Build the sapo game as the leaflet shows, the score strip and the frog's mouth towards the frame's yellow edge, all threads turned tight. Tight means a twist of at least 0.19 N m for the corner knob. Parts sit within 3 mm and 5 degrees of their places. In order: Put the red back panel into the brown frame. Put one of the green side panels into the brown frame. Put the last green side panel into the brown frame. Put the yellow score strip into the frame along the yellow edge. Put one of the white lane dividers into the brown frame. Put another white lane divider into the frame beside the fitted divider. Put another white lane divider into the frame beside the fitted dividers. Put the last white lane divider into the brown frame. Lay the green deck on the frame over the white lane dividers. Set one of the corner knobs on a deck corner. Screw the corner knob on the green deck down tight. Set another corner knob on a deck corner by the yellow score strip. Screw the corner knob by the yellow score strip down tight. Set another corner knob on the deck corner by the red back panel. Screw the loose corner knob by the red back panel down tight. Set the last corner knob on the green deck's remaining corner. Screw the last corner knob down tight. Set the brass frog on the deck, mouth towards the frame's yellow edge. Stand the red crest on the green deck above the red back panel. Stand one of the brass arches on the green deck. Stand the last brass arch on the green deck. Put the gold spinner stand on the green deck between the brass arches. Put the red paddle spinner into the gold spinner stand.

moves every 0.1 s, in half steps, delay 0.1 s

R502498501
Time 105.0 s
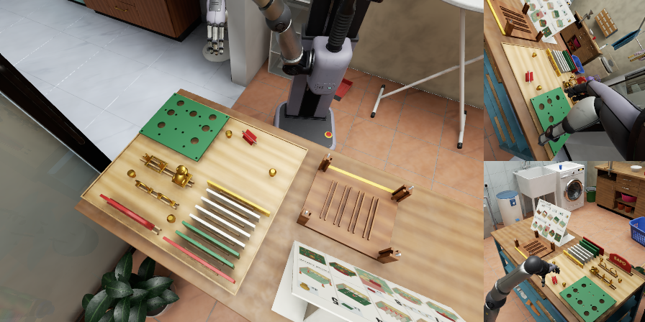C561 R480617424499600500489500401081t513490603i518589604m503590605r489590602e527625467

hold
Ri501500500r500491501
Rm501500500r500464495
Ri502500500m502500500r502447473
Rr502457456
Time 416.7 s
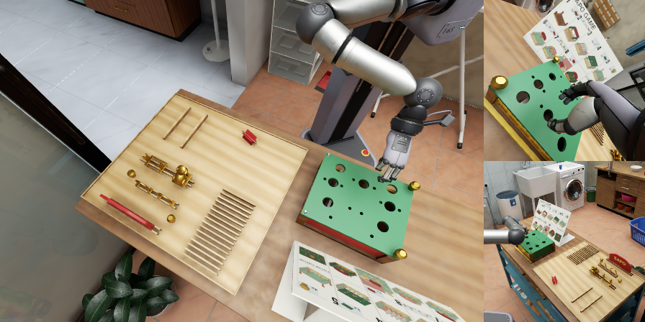C561 R586643324501600500463500407040t512513604i520565605m505566605r492534555e540591399

R365500538501524503500
R363498537501524503500
R368498535501524503500
R374498532499522502500
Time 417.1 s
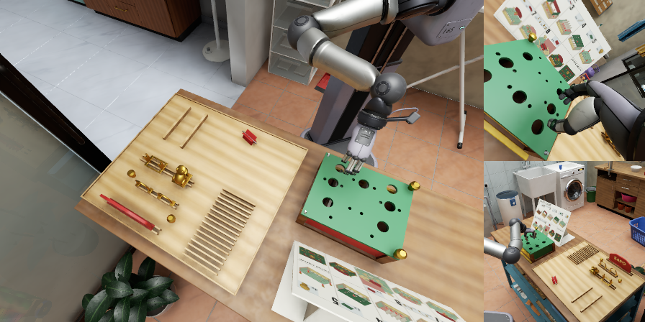C561 R566643329501600500452500412040t512513604i520565605m505566605r492534555e540607416

R392498529499518502500e514530553
R416500523500514500500
R447500516500510500500
hold
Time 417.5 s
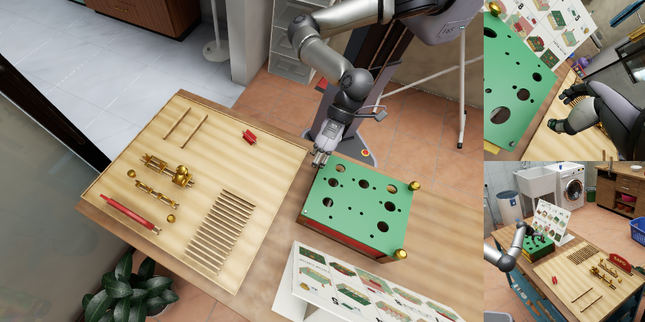C561 R548643334500600500443500418040t512513604i520565605m505566605r492534555e542612426

R490500503
hold
R500498500
hold
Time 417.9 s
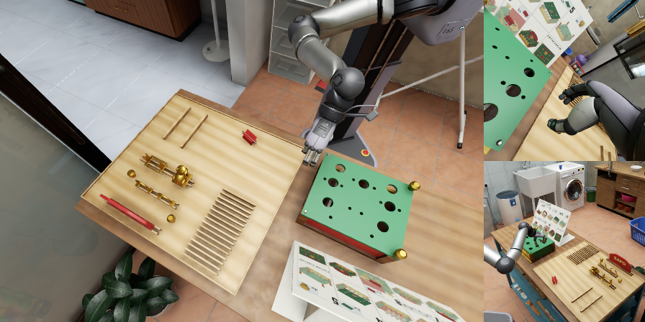C561 R544643335500600500441500419040t512513604i520565605m505566605r492534555e542613427

hold
B498498502
B493492507
B487485514
R497500501500500500500 B481477521
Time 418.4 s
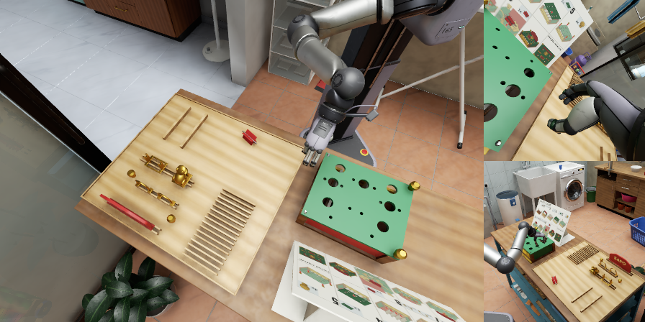C561 R544643335500600500442500418040t512513604i520565605m505566605r492534555e541613427

B475470526
B470463532
B465458537
B462454541
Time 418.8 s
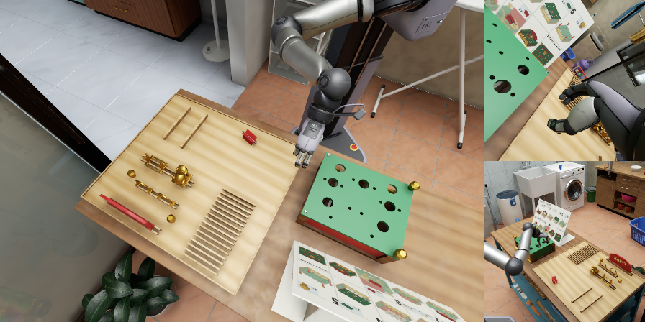C561 R537643334500600500449500414040t512513604i520565605m505566605r492534555e528613426

B459450545
B457446547
B455444549
B455444549
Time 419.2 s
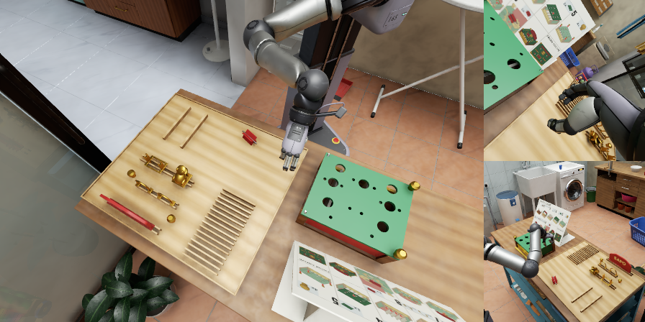C561 R527643332500600500461500408040t512513604i520565605m505566605r492534555e507613422

R502498501 B456445549
B457446547
B459449545
B461453542
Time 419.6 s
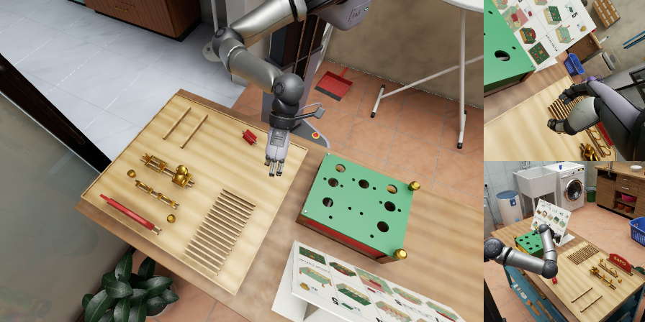C561 R517643328500600500474500403040t512513604i520565605m505566605r492534555e485613414

B465457538
B469463533
B474469528
B480476522
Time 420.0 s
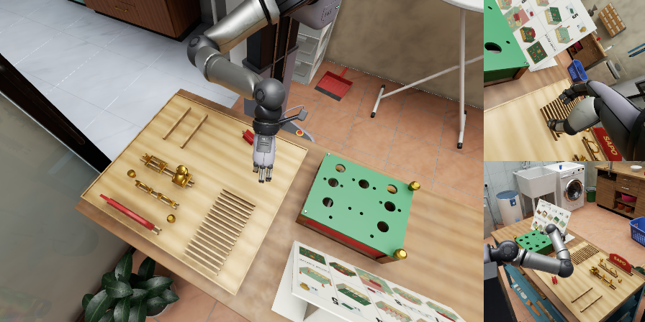C561 R510643324500600500485500401040t512513604i520565605m505566605r492534555e468613406

B486483515
B492491508
hold
hold
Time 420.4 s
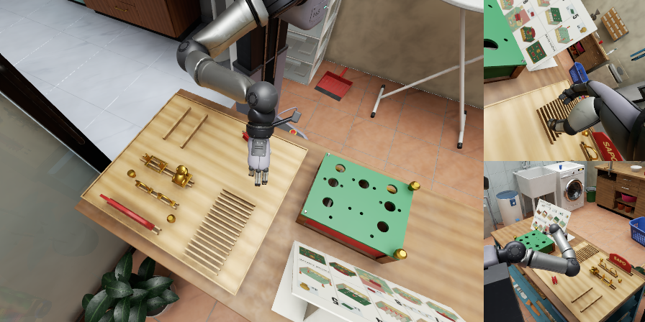C561 R507643322500600500489500401040t512513604i520565605m505566605r492534555e461613402

hold
hold
hold
R481500495500504500500
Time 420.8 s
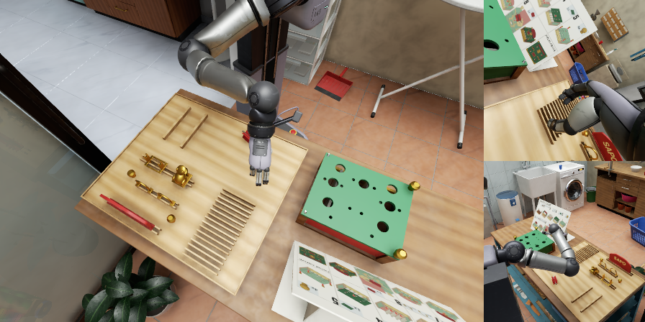C561 R508643322500600500488500401040t512513604i520565605m505566605r492534555e461613402

R459500489500508500500
R426502480500512500500
R399506472500516500500
R378506466500520500500e495510524
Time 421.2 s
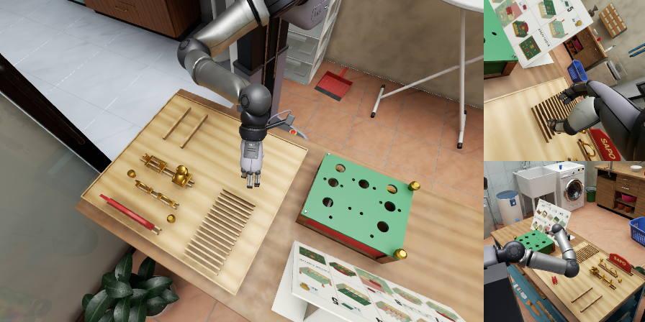C561 R501643320500600500485501401040t512513604i520565605m505566605r492534555e460613403

R369508462499522502500e497508518
R366508463499524502500e498504510
R366508463499524502500e499500504
R366506463498524499500e500496496
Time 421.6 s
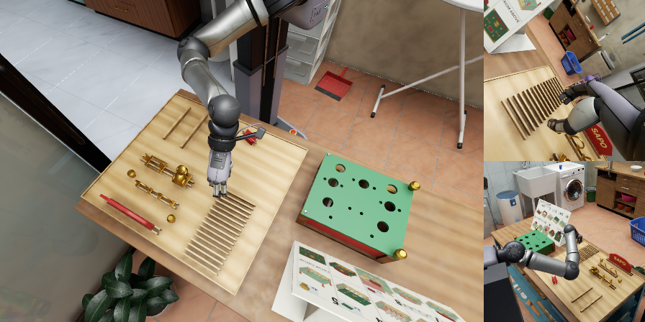C561 R481645314500600500473501404040t512513604i520565605m505566605r492534555e460614406

R364506462498522499500e501492486
R364506462499522502500e502488477
R365508460499522502500
R371512463499522502500
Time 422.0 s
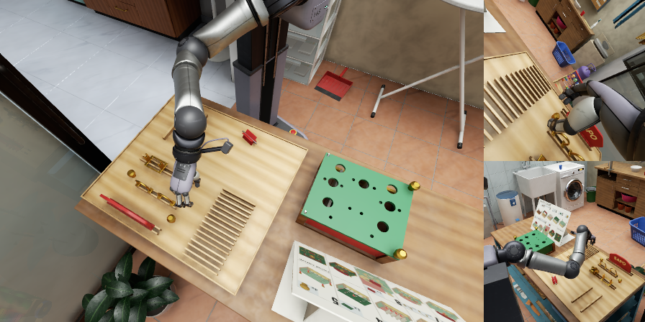C561 R459646308501600501462501408040t512513604i520565605m505566605r492534555e460613405

R381516464499522502500
R411528474499516502500
R444536485499510502500
R472530494
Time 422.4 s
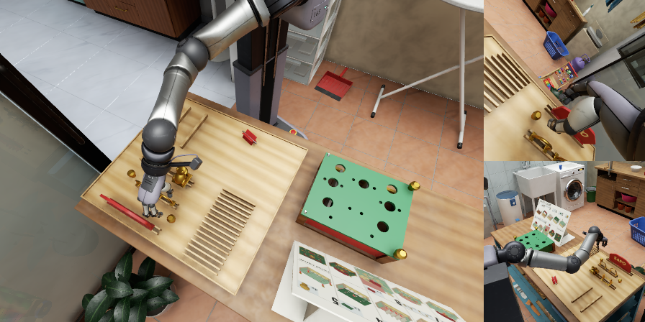C561 R442650303501600501452501412040t512513604i520565605m505566605r492534555e461610399

R490518498
hold
R502502501
hold
